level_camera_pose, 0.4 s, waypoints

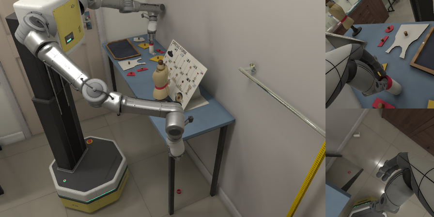R 36 986 906, -25 67 70, 32 74 -60, 59, tips 13 14 134, 26 88 136, 7 89 135, -11 43 71. L -105 1010 2033, 0 100 0, 6 0 100, 11, tips 16 -37 134, 25 -64 135, 7 -64 135, -11 -43 71. Base. Camera 1916, -1 64 77, 100 1 0
R509747476475567570532574440059t500500500i500500500m500500500r500500500 L474752758500600500506500600011t500500500i500500500m500500500r500500500 B500500500

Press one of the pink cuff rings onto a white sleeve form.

R509746477475567570532574441060m500501500r500500499 L473753759501600500506500600035t498512500i501484500m500486500r500499500
